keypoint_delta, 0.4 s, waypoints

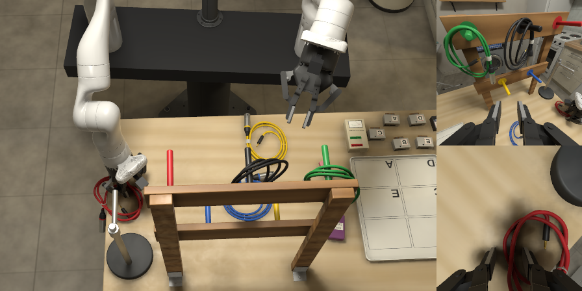R -207 1390 576, 15 98 -14, -70 0 -71, 42. L 191 991 574, -30 53 -80, -93 0 36, 26. Camera 2215, 2 89 45, 100 -2 0

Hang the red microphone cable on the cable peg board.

R500499500471501469530501529 L500500500
